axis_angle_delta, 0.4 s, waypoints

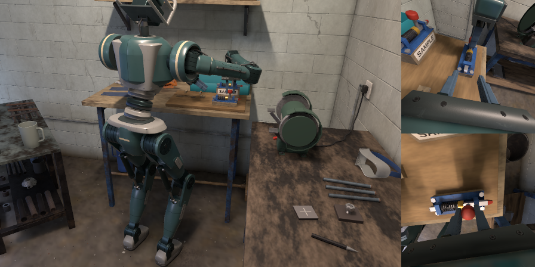R 492 -244 925, 1 1 -100, 42 -91 0, 28. L 438 -102 939, 28 -76 -59, -93 -36 1, 44. Base. Camera -1097 -914 1424, 80 43 -41, 49 -87 2

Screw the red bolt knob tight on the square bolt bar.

right position: 0.0 0.0 0.0; rotation: 0.01 0.01 -1.00 51.0; gripper: 0.0
left position: 0.0 0.0 0.0
base: 0.0 0.0 0.0
